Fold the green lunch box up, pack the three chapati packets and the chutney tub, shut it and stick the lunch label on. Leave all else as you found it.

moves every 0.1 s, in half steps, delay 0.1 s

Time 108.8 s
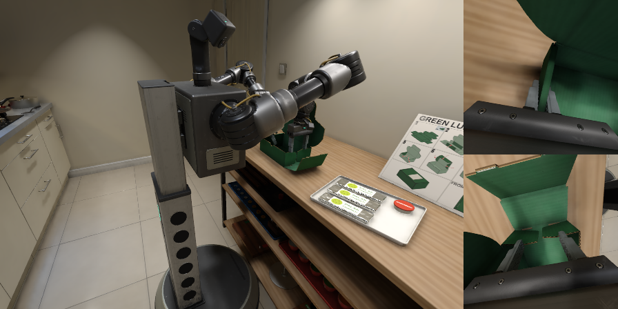C525 R577606491501600501409501459070e590514435 L560619545545587519541499409010e517524581

R504492500 L507514508
R504464498498500500534 L504502506
R505450486 L504500506e513494485
R504452470
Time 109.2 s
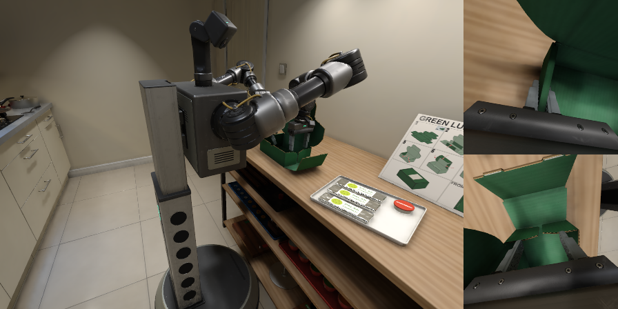C525 R578602491500600500409500459072e589512434 L560618545545587519541499409010e518524581

R507464459502494498500 L504502504
R513470459508484497500
R517476463516466495500
R519478462521452492500 L504506504504500496500
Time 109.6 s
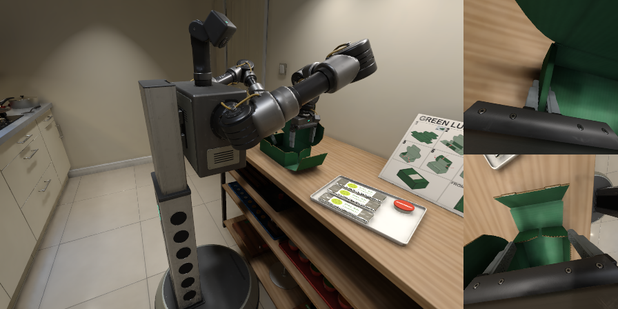C525 R579594483502600504412503453104e590507425 L560618545547586520541499409010e518522580

R523484460525444490500
R525488462527442490500e517508386
R527492462527444490500e513516385
R527496464527444490500
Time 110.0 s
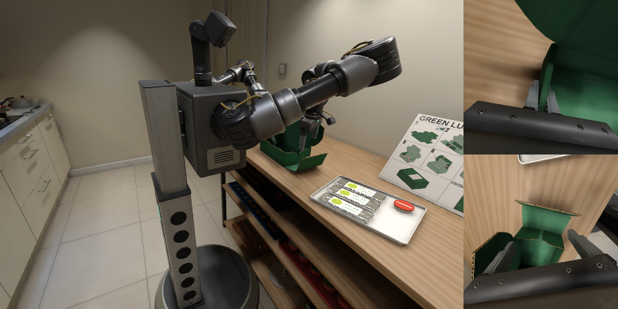C525 R584591476504597522436519426104e594506405 L560618545547586520541500409010e518522579

R525506466527444490500
R520520472527442490500
R511536485527442490500
R504546498527442490500
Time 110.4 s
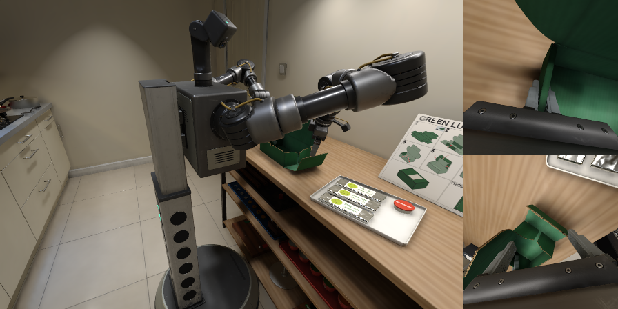C525 R588593469498592540470538412104e596514384 L560618545547586520540500409010e518522579

R497550510527444490500
R491548517527444490500e508564469
R486546523527444490500e507556487
R484544527527444490500
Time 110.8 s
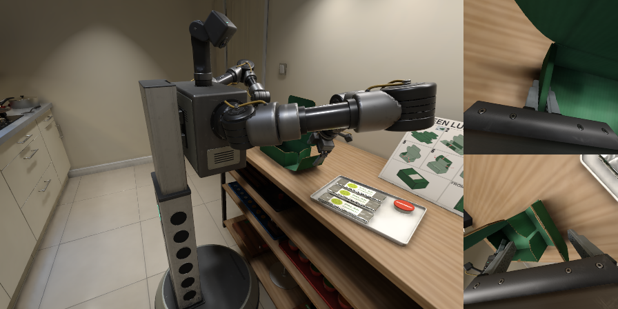C525 R587602471486583553506554416104e598528374 L560618545547586520540500409010e518522580

R484542531521456492500
R484540531516470495500
R486532527
R492524521
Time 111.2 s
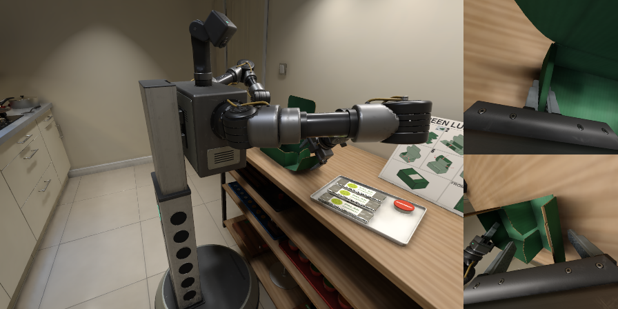C525 R583611478474577559531564430104e600539377 L560618545547586520540500409010e518522579

R497514510
R498506504500500500500
hold
hold
hold
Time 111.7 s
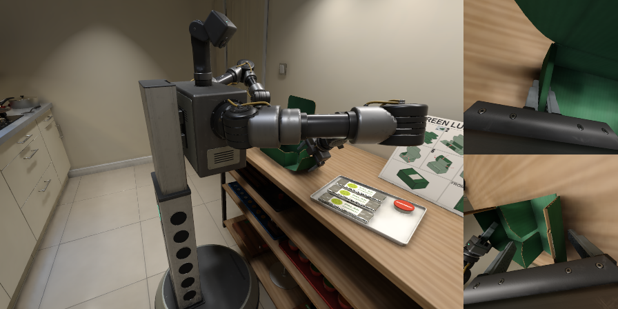C525 R583612479474577559531564430104e600540378 L560618545547586520540500409010e518522579

hold
R504502504
hold
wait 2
R497492508500504500500
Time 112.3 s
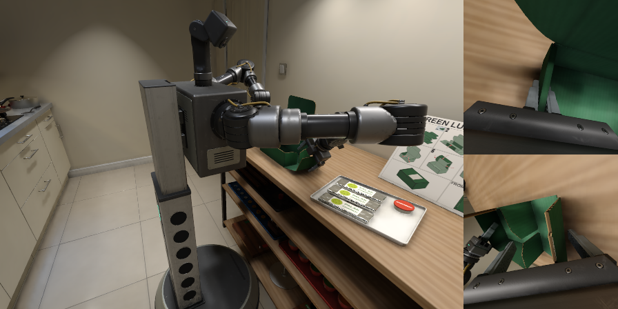C525 R583613479474577559531564430104e600540379 L560618545547586520540500409010e518522579

R491482519500506500500
R488468527504506502500
R486458529508502503500
R485452533510500503500
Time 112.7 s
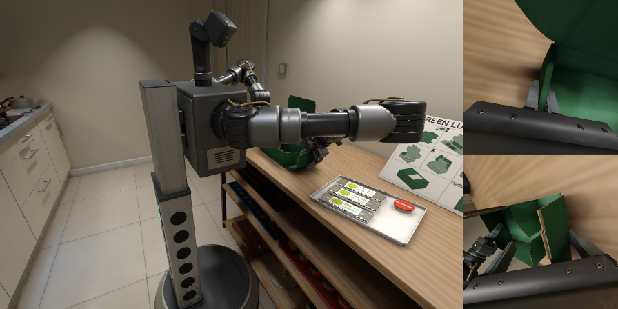C525 R582608483476576561528565430104e601539380 L560618545547586520540500409010e518522580

R485452539510500503500e501480516
R483458545512500505500
R482466548517500507500
R483478545519500509500 L504506504
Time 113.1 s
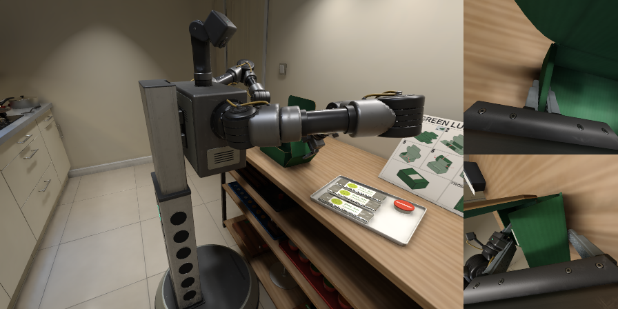C525 R578599492473569567526572436104e601536384 L560618545547586520541500409010e518522579

R485492537517502507474
R491506519514508499500
R498518496513516489460
R505524482507520485460
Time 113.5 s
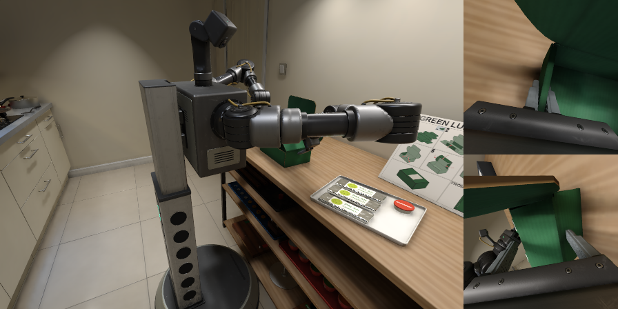C525 R576599496475563573524577441091e602540385 L560618545546586520541500409010e518522580

R503524484501518484466
R502520494488514481500
R498514504478512480500
R499510510470512476500
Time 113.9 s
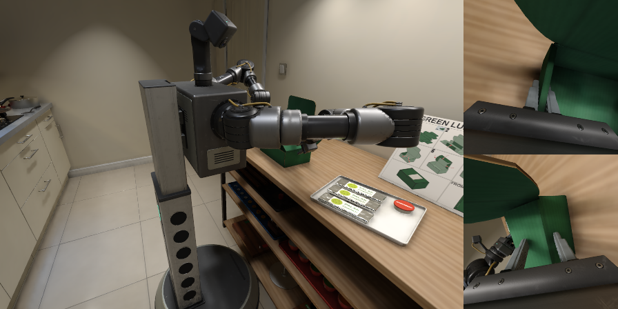C525 R577602492492567574526573437051e601542382 L561618545547586520540500408010e518523580

R501510512468510474500e496418607
R505510514468508472500
R507512513468508472500
R511514513470510470500
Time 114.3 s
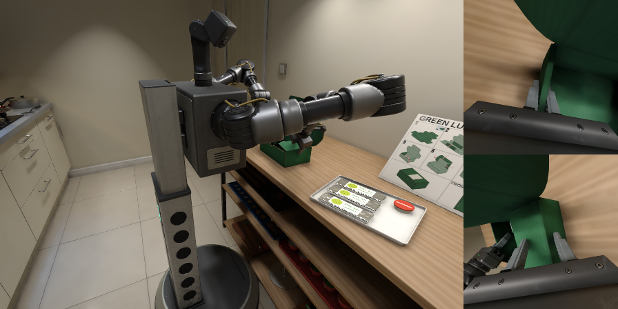C525 R577604494509581557532552421051e601527401 L561618545546586521541500409010e518522580

R513518511472510470497
R515522511472508470500
R517526509472506470491
R519528507474504472500
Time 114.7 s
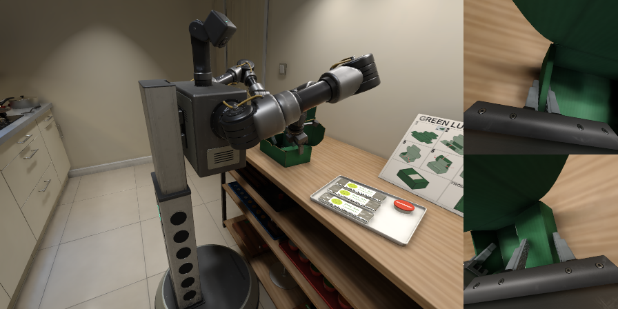C525 R579607495528588539536528411045e594516424 L560618545546586521541500409010e518522579

R519532507474502472490
R520534500476502472490e451502594
R520532496478502476490
R519526492487500483484
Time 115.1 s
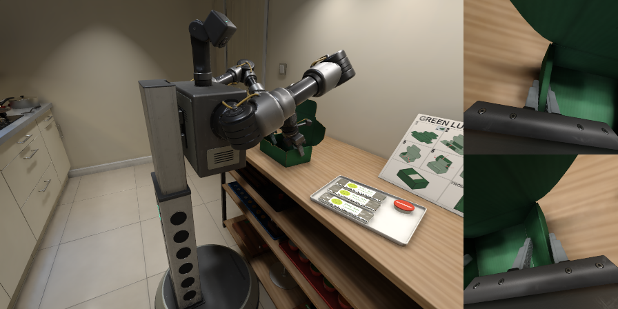C525 R582612495545586523537505407030e585514444 L560618546546586521541500409010e518522579

R515522491495500492487
R515520489
R513518489498502500490
R511514491
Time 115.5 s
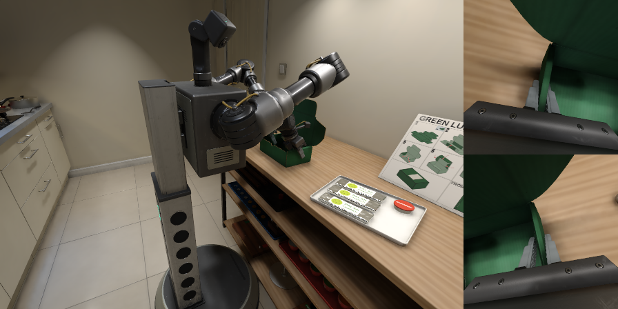C525 R584615494549585521538501408016e583515449 L560618545547586521541500409010e519522579

R510512493498502498495
R510520495
R508530495498502498496
R508538495
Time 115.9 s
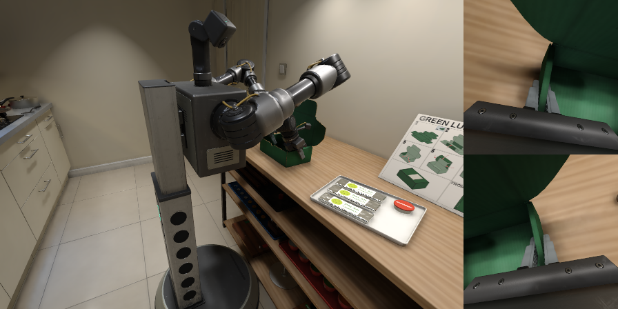C525 R584616493549584522539501408012e584517448 L560618545547586521541500409009e519522579

R508542495
R510538497
hold
hold
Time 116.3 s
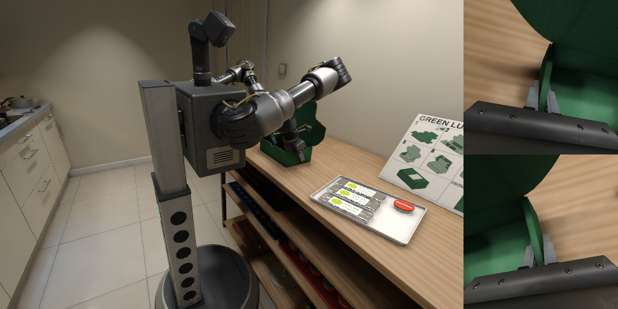C525 R584619493545587519537501407011e585519447 L560618545547586521541500409009e519522579

hold
L504506502
hold
hold
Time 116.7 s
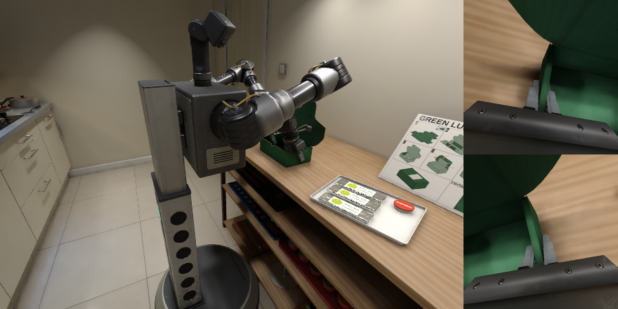C525 R584619493545587518537501407011e585519447 L560618545547586521541500409009e519522579

R508512501 L504504502
R504500504503500488496 L504500504502502496497
R504484504503500488504 L504486502
R506472504 L506474502
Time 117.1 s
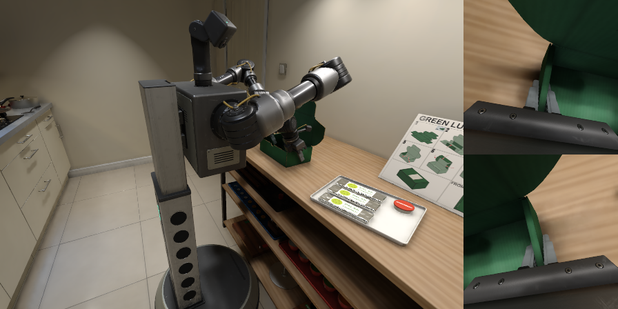C525 R584618493546587519537501407011e585519447 L560617545547585522541500409009e519522579

R512476501 L510476497
R524488496500498496500 L518486495500500500500
R544498495500498498504e516498473 L537496491500498502500
R564502493498496498500 L553500488500496502500
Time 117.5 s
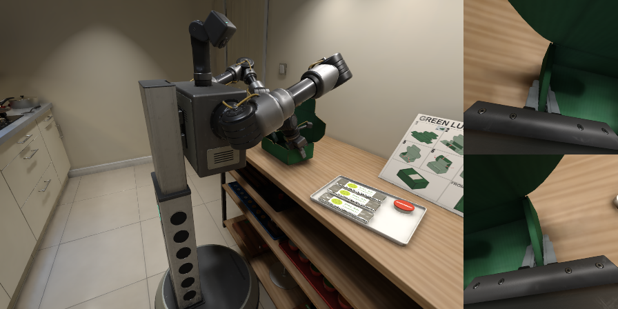C525 R586615493548585521538500408010e584516446 L563614545549584522541500409009e518520578

R578500492 L565500487
R581500490500498498500 L571498484498496500500
R579498490500498498500 L569498485498496500500
R574498492 L561498487500496500500
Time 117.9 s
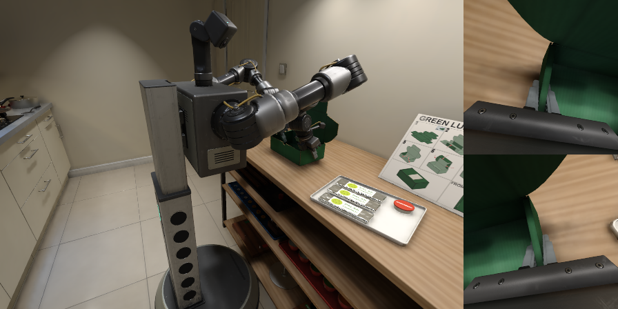C525 R601615491547585522542500409010e590517436 L576614543548585523544500410009e522521574

R554500494500500498500 L545500490500496500500
R538502495 L532500494
R518510499 L514508497e511502485
R506516500 L504516500e507504491
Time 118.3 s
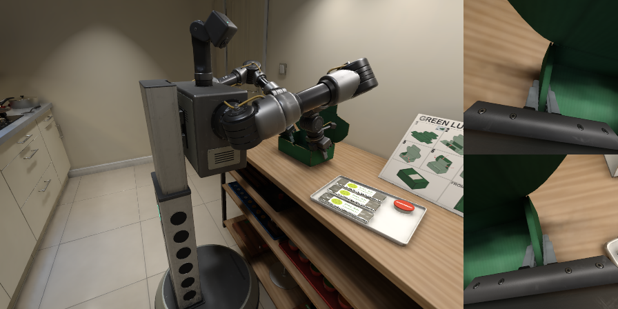C525 R611615490547585523544500410010e594519428 L584614541547585524546500411009e526523570

R500516500 Le506506496
R502508500500504498530 L500506500500500500531
hold
L498500498
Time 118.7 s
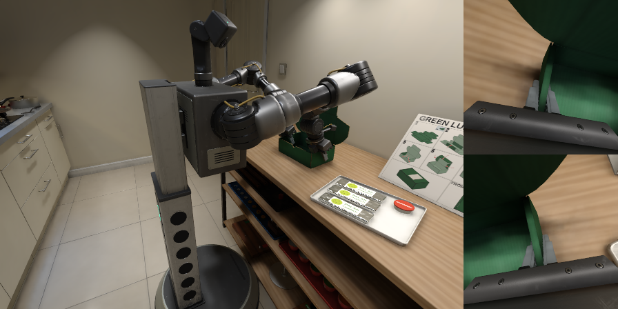C525 R611617490547585523544500410010e595521428 L584616541547585524546500411014e527524569

hold
hold
hold
hold
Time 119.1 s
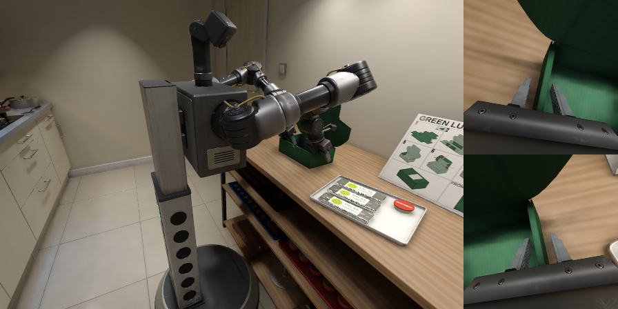C525 R611617490548585522543500410040e595521428 L584616541547585524546500411040e527524569

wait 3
L498500500
L496498500
hold
hold
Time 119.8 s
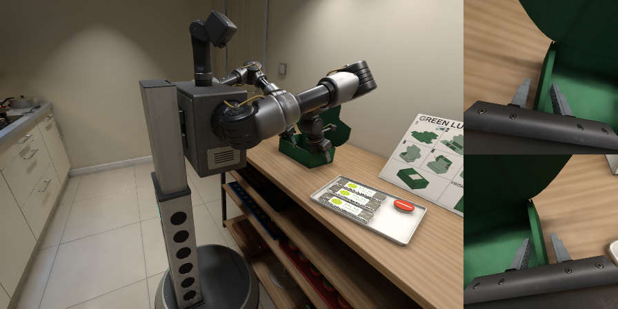C525 R611617490548585522543500410040e594521429 L584616541547585524546500411040e527524569

hold
R500498500 L500498498
R500492500e498486502 L500492498e502492500
R500480500e498476502 L500480500e502480500
R500466500e500464502 L500466500e500468500
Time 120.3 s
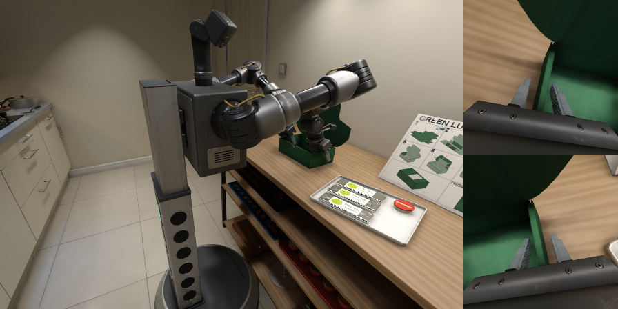C525 R611616490548585522543500410040e594520429 L584615541547585524546500411040e527523569

R498454500e500456498 L500456500e500458500
R500444500e498448498 L500444500e498450500
R500444500e498448496 L500444500e498448500
R500450500e500452498 L498450500e498452500
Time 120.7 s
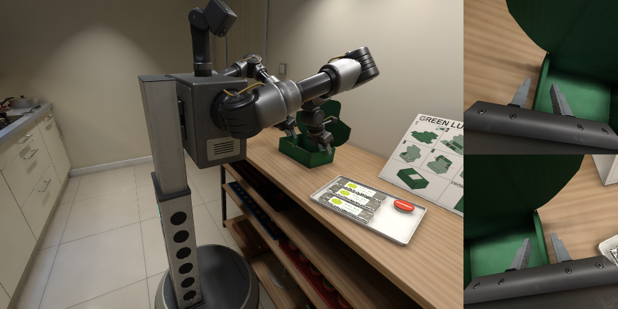C525 R611606490548585522543500410040e594509429 L584604541547585524546500411040e527512569

R500454500e500454500 L498456500e500456500
R500456500e500454500 L500454500e502454500
R500454500e500454500 L500454500e502454500
R498454500e500452500 L500452500e502452498
